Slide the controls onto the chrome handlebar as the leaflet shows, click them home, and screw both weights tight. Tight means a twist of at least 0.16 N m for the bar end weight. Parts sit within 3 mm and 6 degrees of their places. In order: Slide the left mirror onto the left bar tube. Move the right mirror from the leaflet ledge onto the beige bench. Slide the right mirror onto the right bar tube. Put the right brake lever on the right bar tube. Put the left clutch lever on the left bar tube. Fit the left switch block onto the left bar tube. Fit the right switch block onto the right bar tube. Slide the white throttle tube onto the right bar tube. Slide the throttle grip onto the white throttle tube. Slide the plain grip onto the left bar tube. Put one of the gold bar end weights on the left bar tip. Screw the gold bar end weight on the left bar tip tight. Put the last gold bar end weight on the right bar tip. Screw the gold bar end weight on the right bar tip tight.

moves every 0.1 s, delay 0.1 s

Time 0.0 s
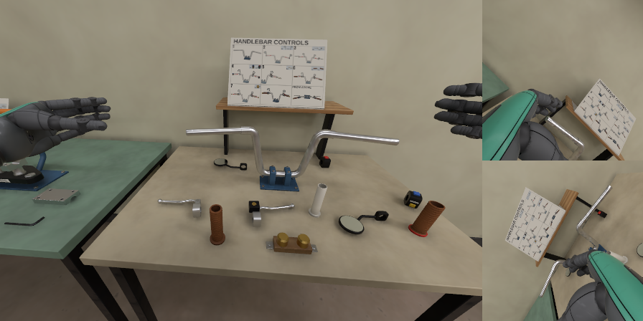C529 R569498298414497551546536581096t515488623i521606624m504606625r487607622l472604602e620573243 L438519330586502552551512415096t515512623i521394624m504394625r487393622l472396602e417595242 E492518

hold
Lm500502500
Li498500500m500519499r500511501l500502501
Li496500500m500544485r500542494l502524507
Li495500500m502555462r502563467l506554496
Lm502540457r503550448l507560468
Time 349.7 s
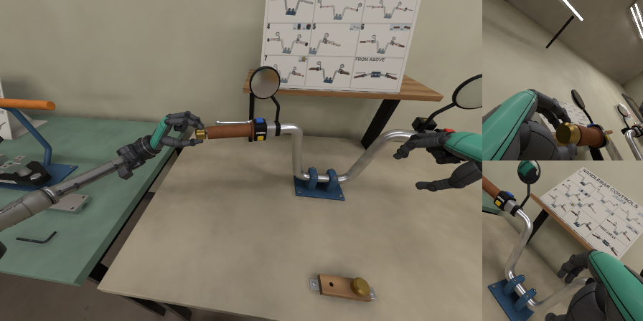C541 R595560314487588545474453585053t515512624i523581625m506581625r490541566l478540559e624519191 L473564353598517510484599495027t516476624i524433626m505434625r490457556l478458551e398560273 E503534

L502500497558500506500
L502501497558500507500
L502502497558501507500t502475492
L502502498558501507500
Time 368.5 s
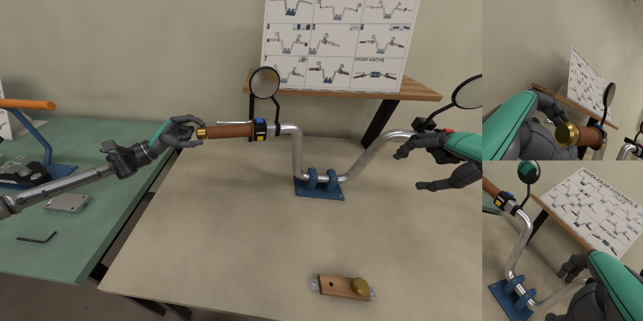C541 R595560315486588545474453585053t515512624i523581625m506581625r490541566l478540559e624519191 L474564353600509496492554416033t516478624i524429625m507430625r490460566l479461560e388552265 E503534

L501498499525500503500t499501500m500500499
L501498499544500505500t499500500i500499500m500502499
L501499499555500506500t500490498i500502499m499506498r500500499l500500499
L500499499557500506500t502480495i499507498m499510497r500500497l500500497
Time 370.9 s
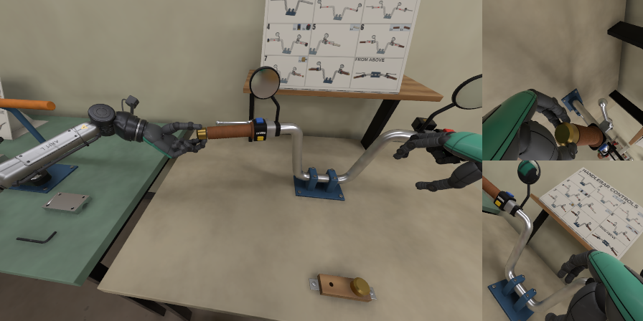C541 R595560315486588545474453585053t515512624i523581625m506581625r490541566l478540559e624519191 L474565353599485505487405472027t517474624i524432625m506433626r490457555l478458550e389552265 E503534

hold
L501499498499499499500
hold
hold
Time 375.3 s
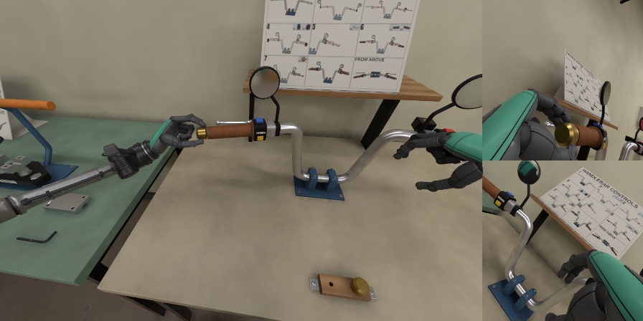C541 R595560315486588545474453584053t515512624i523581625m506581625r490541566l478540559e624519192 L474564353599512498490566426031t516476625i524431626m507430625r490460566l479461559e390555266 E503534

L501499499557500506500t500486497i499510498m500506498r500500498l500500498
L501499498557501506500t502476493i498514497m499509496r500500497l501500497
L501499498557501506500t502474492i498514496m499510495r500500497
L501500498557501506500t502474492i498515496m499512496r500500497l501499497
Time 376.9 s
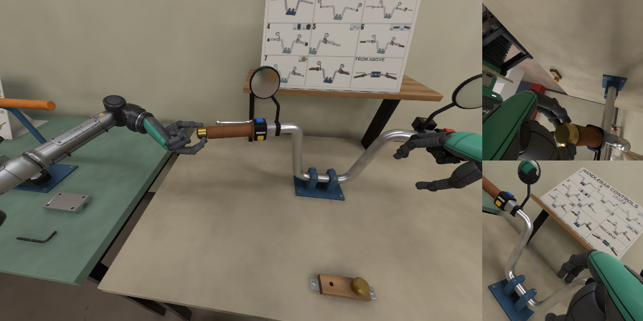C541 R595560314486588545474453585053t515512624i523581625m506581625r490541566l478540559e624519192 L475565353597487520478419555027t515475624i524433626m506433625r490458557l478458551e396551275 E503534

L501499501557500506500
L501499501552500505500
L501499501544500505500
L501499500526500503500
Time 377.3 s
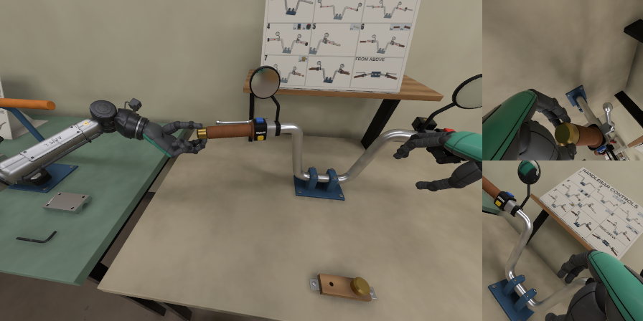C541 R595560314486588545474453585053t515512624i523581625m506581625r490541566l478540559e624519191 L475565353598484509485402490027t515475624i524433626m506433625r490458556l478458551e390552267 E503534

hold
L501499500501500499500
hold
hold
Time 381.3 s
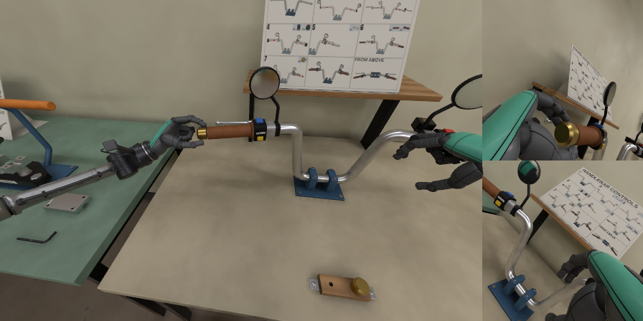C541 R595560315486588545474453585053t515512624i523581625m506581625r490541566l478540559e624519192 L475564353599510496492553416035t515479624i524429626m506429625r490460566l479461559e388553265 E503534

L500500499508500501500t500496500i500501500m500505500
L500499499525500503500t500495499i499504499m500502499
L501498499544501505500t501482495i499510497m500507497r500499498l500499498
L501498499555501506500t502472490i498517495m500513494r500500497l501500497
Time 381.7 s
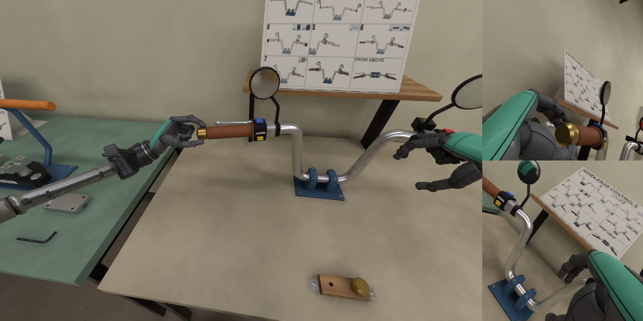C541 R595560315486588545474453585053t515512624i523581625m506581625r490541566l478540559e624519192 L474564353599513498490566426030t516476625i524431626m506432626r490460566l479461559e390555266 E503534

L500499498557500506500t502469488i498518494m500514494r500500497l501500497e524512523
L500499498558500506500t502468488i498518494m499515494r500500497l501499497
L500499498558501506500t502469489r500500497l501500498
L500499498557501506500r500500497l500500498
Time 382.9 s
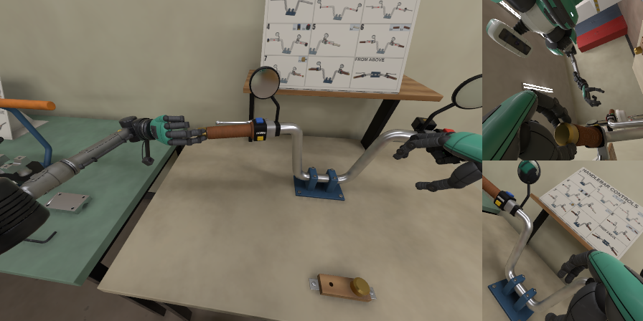C541 R595560315486588545474453585053t515512624i523581625m506581625r490541566l478540559e624519191 L475564353596506526473533591026t516475624i525434625m505433625r490459557l479459552e408555284 E503534

L500499500534500504500t502469488m501515494r499498499
L500499500534500504500
L500500500533500504500
L500500500533500504500
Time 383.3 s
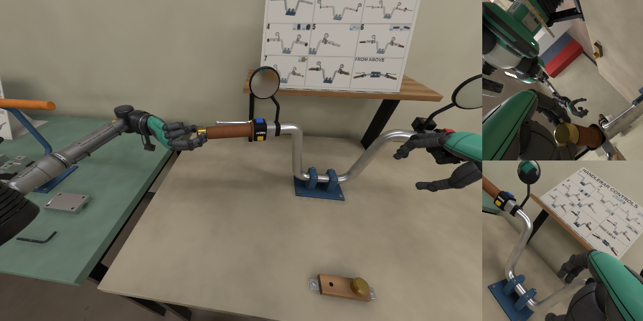C541 R595560315486588545474453585053t515512624i523581625m506581625r490541566l478540559e624519191 L475564353596498527474486595027t516474624i524433626m506433625r490457556l478459551e406553283 E503534

L500500500533500504500
L500500500533500504500
L500500500533500503500
L500500500534500503500
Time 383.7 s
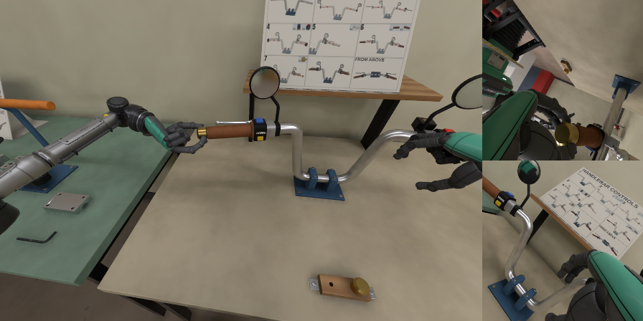C541 R595560315486588545474453585053t515512624i523581625m506581625r490541566l478540559e624519191 L475565353597492523476443578027t516474624i524433626m506433625r490457556l478459551e401552280 E503534

L500500500533499504500
L500499500533499504500e484496485
L500499500533500503500
L500499500533500503500
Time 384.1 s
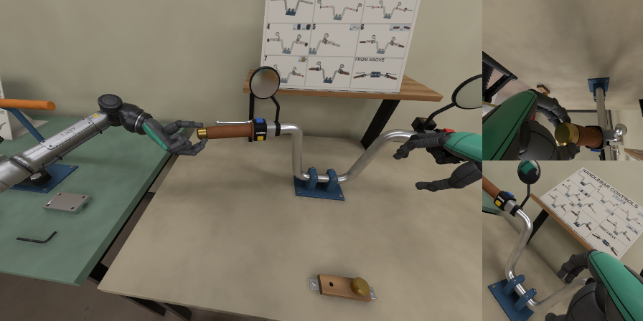C541 R595560315486588545474453585053t515512624i523581625m506581625r490541566l478540559e624519191 L475565353597486518480412543027t516474624i524433626m506433625r490457556l478459551e395551274 E503534

L500499500533500503500
L500499500534500503500
L500499500533500503500
L500499500527499503500
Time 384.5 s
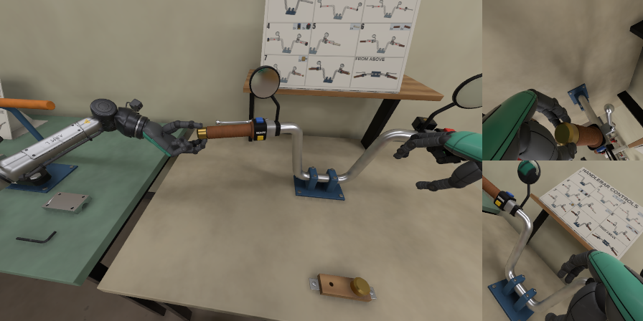C541 R595560314486588545474453585053t515512624i523581625m506581625r490541566l478540559e624519191 L475565353598484510485401498027t516474624i524433626m506433625r490457556l478459551e391551268 E503534

L500499499520499502500
L500499499511500501500
hold
hold
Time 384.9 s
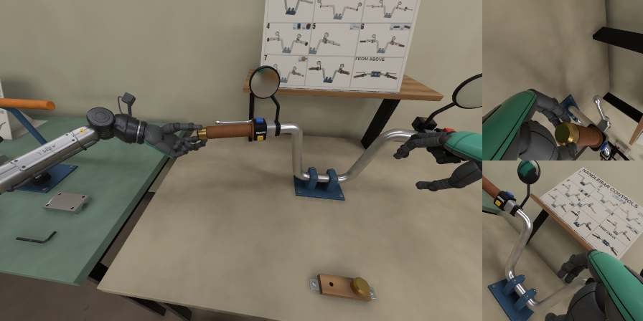C541 R595560314486588545474453585053t515512624i523581625m506581625r490541566l478540559e624519191 L474565353599486505488406468026t517474624i524433626m506432625r490457556l478459551e388552264 E503534

L500499499498500498500t500477493i498514496m500512496
L501499499497500497500t500492498i499505499m500504499
L501499499496500497500t500501500i500499500m500499500
L501498499493500498500i500499500m500499500
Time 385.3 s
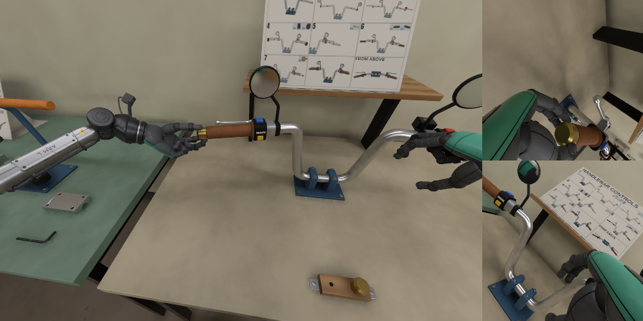C541 R595560314486588545474453585053t515512624i523581625m506581625r490541566l478540559e624519191 L474565353599485506487406470027t516474624i525432626m506432625r490457556l478459551e388552264 E503534

L501499499475500496500t501501500i499498500m500498500
L501499498456500495500t501502500i499498500m500498500
L501499498446501494500t500506500i499495500m500496500r500501501l500501501
L500499499444501494500t499508500i499492499m500493500r500501502l500501504e520496526
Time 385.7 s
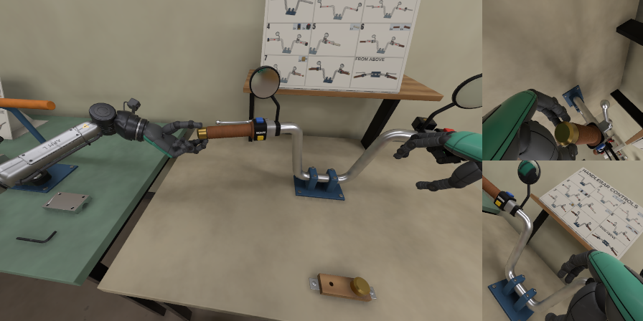C541 R595560314486588545474453585053t515512624i523581625m506581625r490541566l478540559e624519191 L475564353598483513481402512034t517477624i524428626m506428626r490457556l478459551e393552271 E503534

L500500499443501493500t499506500r500502506l500501503
L500499499443501493500t499503500i500498499m500498499r500501504l501501506
L500500499443501493500r500501507l501501504
L500499500443501494500l501501504
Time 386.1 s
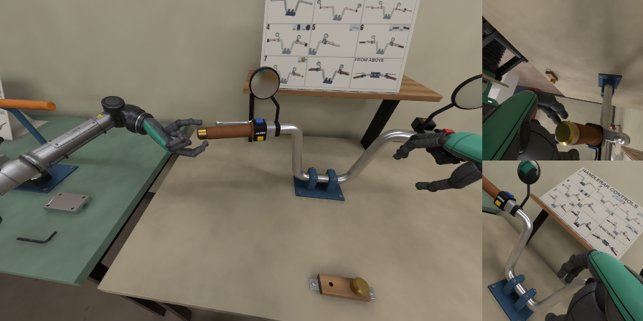C541 R595560315487588545474453585053t515512624i523581625m506581625r490541566l478540559e624519192 L475564353596488524474435572046t516483624i523422625m506423625r490459561l478460555e399552278 E503534

L500499500443501494500r500501503
L500498500444501493500r500500501
L500499500444501493500r500500501
L500499500444501493500e504510499
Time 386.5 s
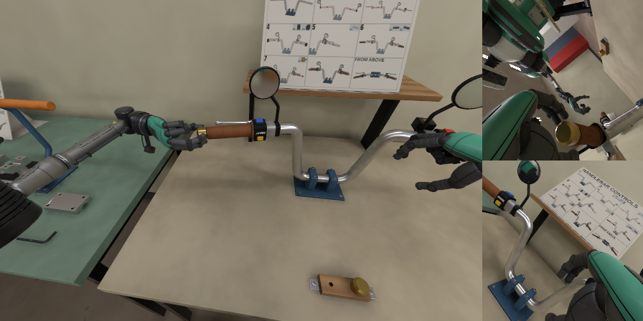C541 R595560315486588545474453585053t515512624i523581625m506581625r490541566l478540559e624519191 L475564353596501527473509596046t515484624i524423625m506423625r490460565l479461559e408554284 E503534

L500499501444500493500
L499500501443500493500
L499500501443500494500
L499500501443500494500
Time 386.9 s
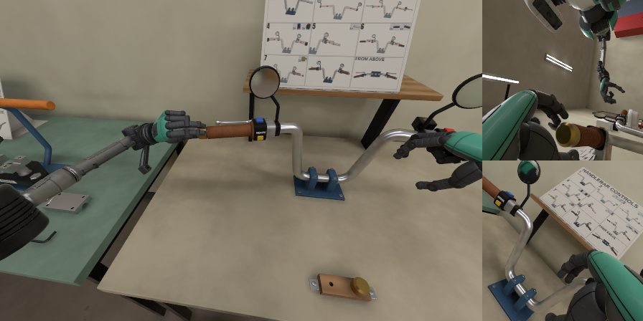C541 R595560314486588545474453585053t515512624i523581625m506581625r490541566l478540559e624519191 L475564353597513519479583551046t515484624i524423625m506423625r490460566l479461559e406560280 E503534

L499500501444500494500
L499501501443500493500
L500501501443500493500e474491477
L500502501443500494500
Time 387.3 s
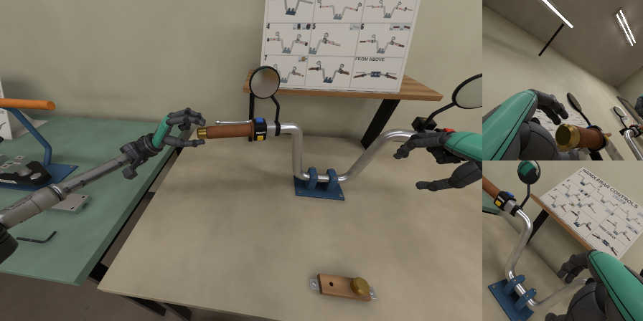C541 R595560314486588545474453585053t515512624i523581625m506581625r490541566l478540559e624519191 L475563353598516507485598485046t515484624i524423625m506423625r490460566l479461559e399560274 E503534

L500502501444500495500
L500503500447500495500
L499502499466499497500
L499501499486499499500
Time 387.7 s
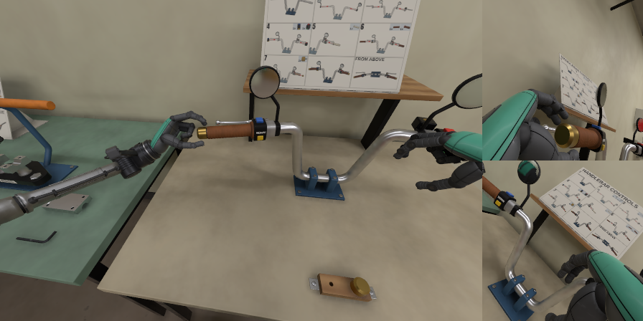C541 R595560314486588545474453584053t515512624i523581625m506581625r490541566l478540559e624519191 L475564353600508496492559420046t515484624i524423625m506423625r490460566l479461559e390554266 E503534

hold
hold
hold
hold
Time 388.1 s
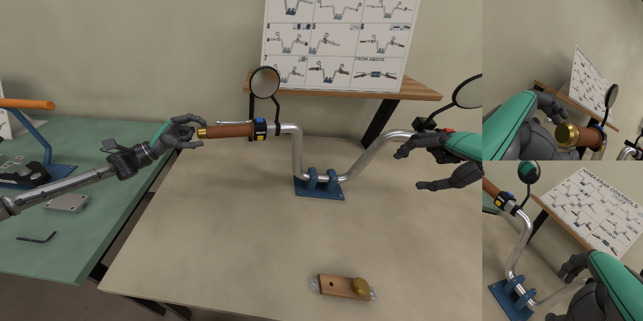C541 R595560314486588545474453585053t515512624i523581625m506581625r490541566l478540559e624519191 L474564353600507496493549413046t515484624i524423625m506423625r490460566l479461559e388552264 E503534

L501499500502500502500t500495500i500504500m500504500
L501500500504500502500
L500500500505500502500t500495500i500504500m500504500
L500500500504500501500t500496500i500504500m501504500
L500499500504500501500t500496500i500504500m501504500
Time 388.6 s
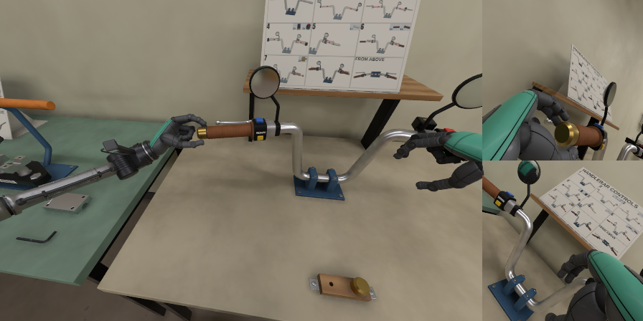C541 R595560314486588545474453585053t515512624i523581625m506581625r490541566l478540559e624519191 L475564353599509497492553415038t515479624i524426625m506427625r490460566l479461559e388552264 E503534

L500500500506500501500m500504500
L500499500516500502500t499496500i500504500m500504500
L500499499527500503500t499501500m500499500
L500499499532501503500i500504500
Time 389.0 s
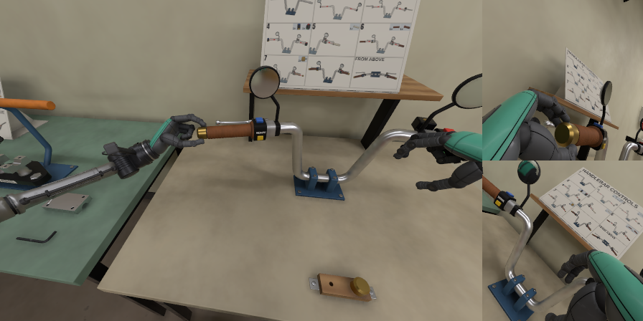C541 R595560314486588545474453585053t515512624i523581625m506581625r490541566l478540559e624519192 L475564353599512498491562422031t516477624i524431625m506431625r490460566l479461559e389554266 E503534

L500499499533501503500t500488497i499503499m500505498r500500499l500500499
L500499499533500503500t502476493i499509497m499512496r500500497l501500497
L500500499533500503500t503468489i498513496m499515495e515505514
L500499500534500504500t501469489i498514496r500500497l501499497
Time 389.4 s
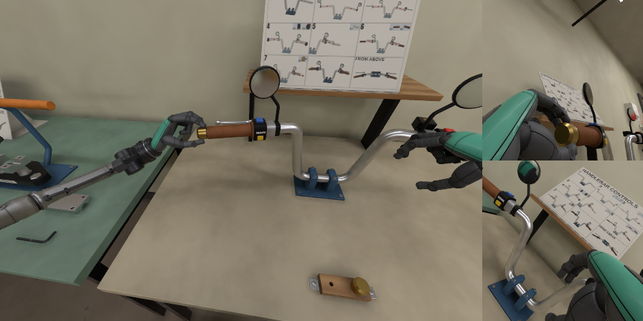C541 R595560314486588545474453585053t515512624i523581625m506581625r490541566l478540559e624518191 L475564353599516505487592464028t517475624i523432625m506432624r490460564l479461558e396559271 E503534

L500499499534501504500i498515496m500514495r500500497l501500497
L500499499534501504500t497470489l500500498
L500499498532501504500t495470489r500500497l500500498
L500499498525500503500
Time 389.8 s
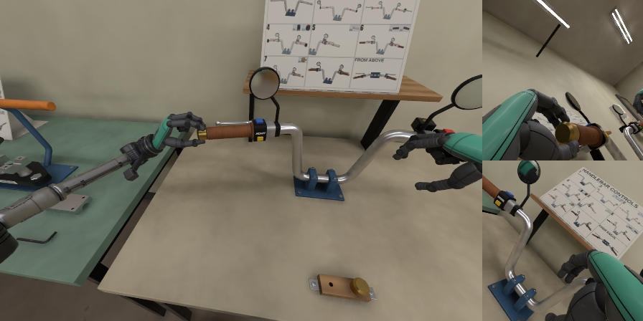C541 R595560315486588545474453585053t515512624i523581625m506581625r490541566l478540559e624519192 L475565353598517512482598504026t521474624i523432625m505433625r490460561l479461555e401560276 E503534

L500499499497500500500t492470489r500499497l500499498
hold
hold
L500499501500500500500t494470488r500499498l500499499
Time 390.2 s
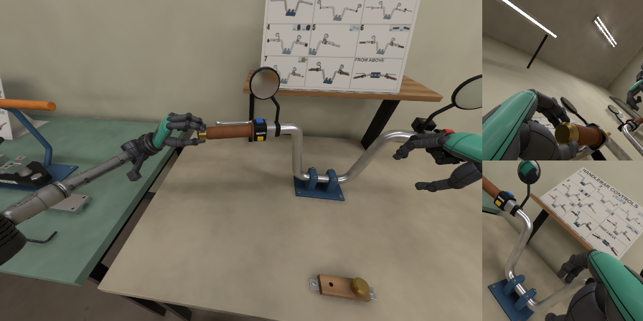C541 R595560315486588545474453585053t515512624i523581625m506581625r490541566l478540559e624519192 L475565353598517513481597513027t519474624i523432625m505433625r490459558l479460553e402561277 E503534

hold
Lt496476492i499512497m500511496r500499499
Lt497490498i500504499m500504499r500500501
Lt500501500i500499500m500499500r500501501l500501501
Lt500501500i500499500
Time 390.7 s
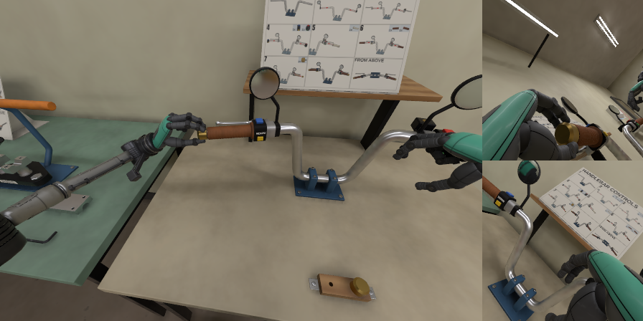C541 R595560315486588545474453585053t515512624i523581625m506581625r490541566l478540559e624519192 L475564353598517513482598512028t519475625i523432625m505433625r490458557l478459552e402561276 E503534

Lt500501500i500498500m500498500
Lt499501500i500498500m500497500
Lt499505499i500495500m500495500r500500501
Lt497508499i500493500m501493500r500501503l500500503
Lt497506500i500495500r500500505
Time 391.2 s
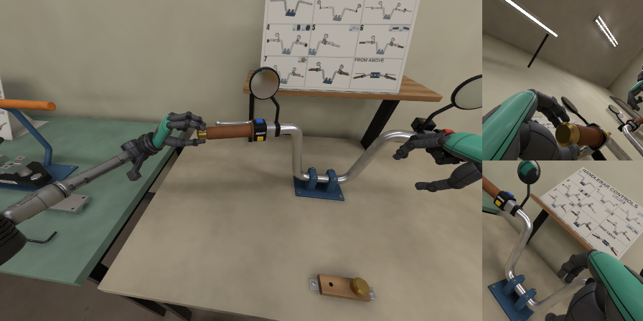C541 R595560315486588545474453585053t515512624i523581625m506581625r490541566l478540559e624519192 L475564353598517513481597513035t519478625i523428625m505429625r490459558l478460552e402561277 E503534

Lt497502500r500500505
Lr500501503l501500502
Lt499499500m500499500r500500502
Lr500500502l500500502
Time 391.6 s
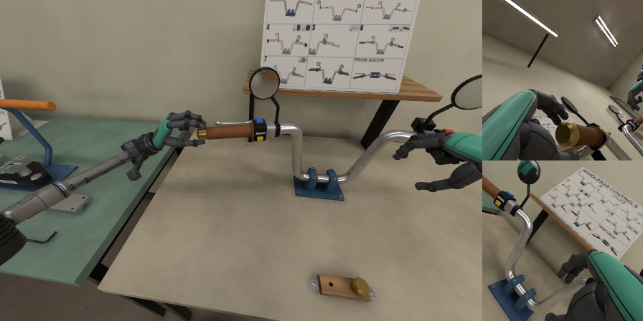C541 R595560315486588545474453585053t515512624i523581625m506581625r490541566l478540559e624519192 L475564353598517513481597513045t515484624i523423625m506424625r490460563l478460556e402561277 E503534

Ll500500502
Lr500500502
hold
Ll500500501
Ll501501501
hold
hold
L501500500
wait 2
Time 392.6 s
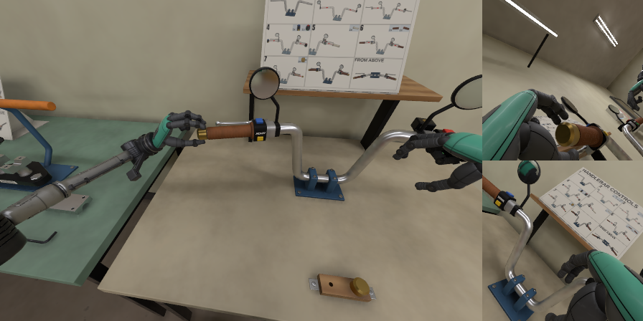C541 R595560315486588545474453585053t515512624i523581625m506581625r490541566l478540559e624519192 L475564353598517513481597513045t515483624i523423625m506423625r490460566l479461559e402561277 E503534

hold
L499500500t500495500i500504500m500504500
L499500500499501499500
L499500499t500495500i500504500m500504500
Lt500496500i500504500m500504500
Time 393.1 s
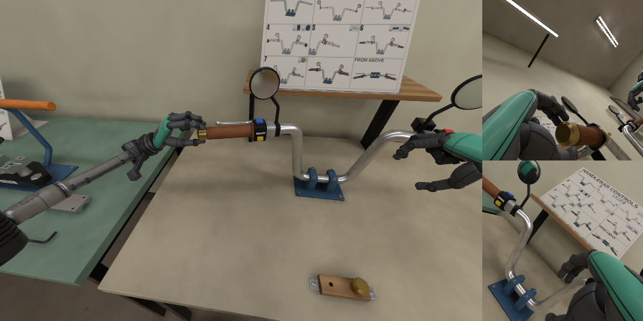C541 R595560315486588545474453585053t515512624i523581625m506581625r490541566l478540559e624519192 L475565354598517512482598512038t515479624i523427625m506427625r490460566l479461559e402561277 E503534

Lt500496500i500504500m500504500
L500499500t500496500i500504500m500504500
Lt500501500i500504500m500504500
Li500499500m500504500
Lt500498500i500501500m501500500
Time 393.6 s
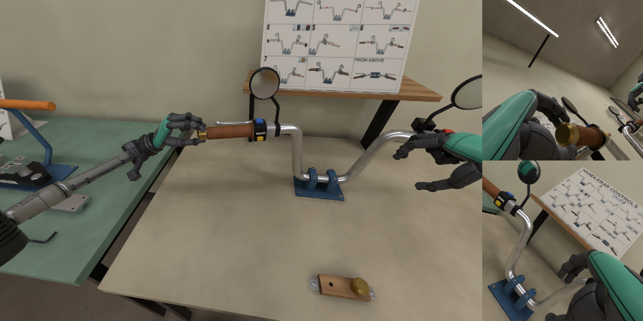C541 R595560315486588545474453585053t515512624i523581625m506581625r490541566l478540559e624519192 L475564353598516512482598512031t515477625i523431626m506432625r490460566l479461559e402561277 E503534

L500500500501500500500t501485497i500506499m500504499r500499498l500500499
L500500500503500501500t502474493i499512497m500510496r500500497l500500497
L500500500506500501500t501477493m499511496
L500499500507500501500t501477493i498513497m499512496r500500497l501500497
L500499499507500501500t501474491i498515496m499513495r500500497
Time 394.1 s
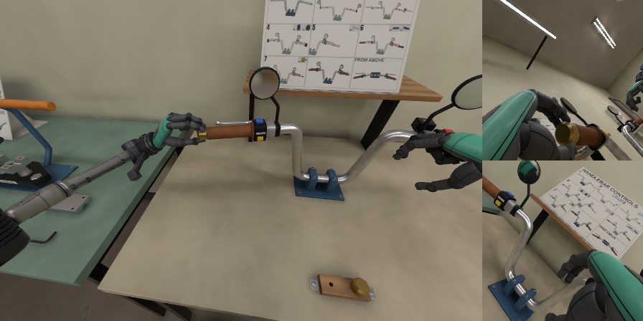C541 R595560315486588545474453585053t515512624i523581625m506581625r490541566l478540559e624519192 L475565353598516513481597517027t516474624i524432625m506432625r491460563l479461557e403561278 E503534

L500499500507500501500t501471490i498516495m500515494l501499498
L500500500507500501500t501468488i498517495r499500497l500500498
L500500499507500501500t500468488l500500498
L500500499507500501500r500499497l500500498
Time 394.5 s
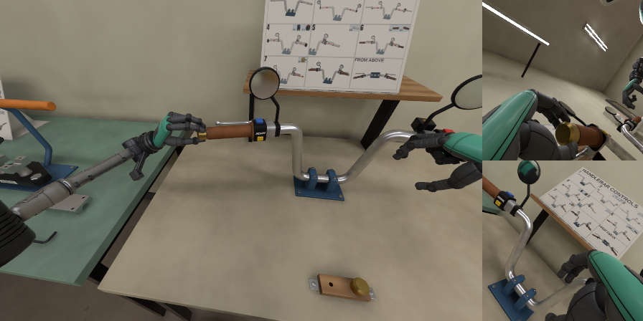C541 R595560315486588545474453585053t515512624i523581625m506581625r490541566l478540559e624519192 L475564353598516515481595525027t518474624i524432625m505433625r491460560l479460554e404561278 E503534

Lt498469488l500499498
hold
Lt496469488r499499498l500499499
hold
Rm500501500 Lt496476492i499513496m500511495r500499499
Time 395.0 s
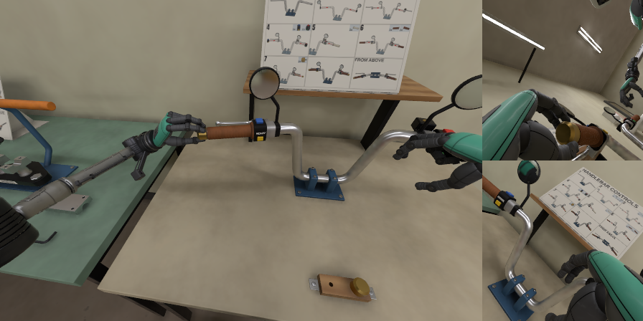C541 R595560315486588545474453585053t515512624i523581625m506581625r490541566l478540559e624519192 L475564353598516516480593530027t519474624i523432626m505434625r490459557l479459551e405561279 E503534

Lt498492498i500505499m500504499r501500501
Lt500501500i500499500m500499500
Lt500501500i500499500r500501501
Lt500501500i500498500m500498500
Lt500502500i500498500m500497500
Lt499506500i500495500m500494500r500500501l500501501
Lt498510500i500491500m501488500r500500504
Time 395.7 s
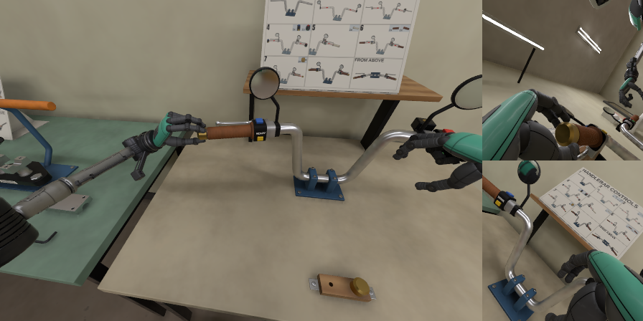C541 R595560315486588545474453585054t515512624i523581625m506582625r490541566l478540559e624519192 L475565353598516516480593531032t519477624i524429626m505431625r491459558l479459551e405561279 E503534

Lt497508500i500493500m501491500r500501504l500501505
Lt497504500m501495500r500502503
Lr500500502
Lr500500502l500500502
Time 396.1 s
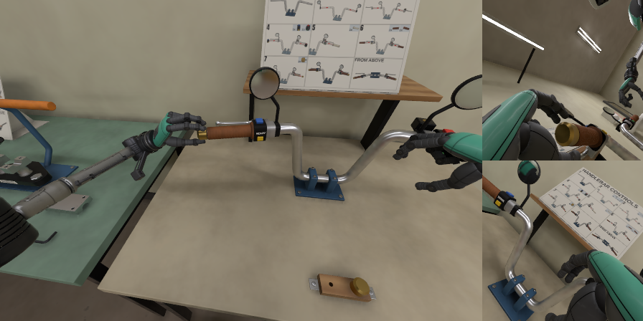C541 R595560315486588545474453585054t515512624i523581625m506582625r490541566l478540559e624519192 L475565353597516516480593531050t517486625i524421626m506420625r491461562l478460556e405561279 E503534

L497499500t499500500
R499500500499499500500 L485499498r500500502l500500502
R498500500497498500500 L469500497
R497501500496498501500 L452500495499498501500r499499502l501500502
